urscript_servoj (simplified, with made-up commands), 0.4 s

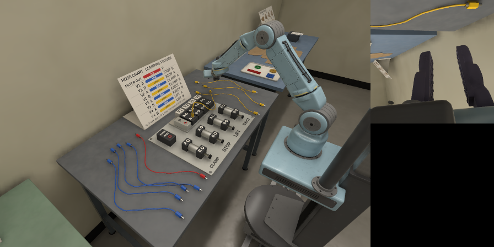R joints 10 42 -2 97 -94 28 -72, 681 -211 121, 48 -53 -70, 75 67 0, 26. Torso joints 510. Base. Camera 110 875 747, 46 -61 -64, -81 -59 -1
servoj([0.1735, 0.7377, -0.0413, 1.6977, -1.6343, 0.4853, -1.2612])
rq_move(165)
set_torso([0.510])
set_base([0.000, 0.000, 0.0000])

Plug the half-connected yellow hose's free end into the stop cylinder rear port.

servoj([0.1312, 0.7355, -0.0558, 1.8117, -1.7873, 0.5357, -1.0309])
